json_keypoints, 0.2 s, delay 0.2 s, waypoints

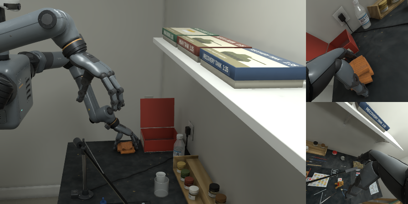R 447 -481 539, -1 -1 -100, 91 -43 0, 96, tips 17 -13 122, 29 106 123, 6 107 125, -18 107 121. L 548 304 24, 1 0 -100, -100 -9 -1, 96, tips 17 12 122, 29 -105 124, 6 -107 125, -18 -106 121. Base. Camera 486 -1364 822, 11 94 -31, 99 -11 3
{"right": {"points": [448.2, -480.0, 659.1, 394.8, -456.4, 539.3, 499.8, -505.7, 538.9], "thumb": [16.9, -12.7, 121.9], "index": [29.1, 106.0, 123.5], "middle": [5.6, 107.0, 124.6], "ring": [-18.0, 106.8, 121.1]}, "left": {"points": [546.2, 303.9, 143.8, 489.9, 298.8, 23.0, 605.5, 309.3, 24.5], "thumb": [17.0, 11.6, 122.2], "index": [28.9, -104.8, 123.8], "middle": [5.6, -106.9, 124.7], "ring": [-17.9, -106.3, 121.1]}, "base": [0.0, 0.0, 0.000]}

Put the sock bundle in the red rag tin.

{"right": {"points": [449.5, -480.0, 658.9, 396.0, -456.5, 539.1, 501.0, -505.8, 538.8]}, "left": {"points": [546.6, 304.2, 142.6, 498.7, 299.8, 22.0, 597.5, 308.8, 23.2], "thumb": [17.1, -1.2, 123.7], "index": [28.2, -93.1, 124.9], "middle": [5.6, -97.8, 124.7], "ring": [-17.6, -97.2, 121.1]}}
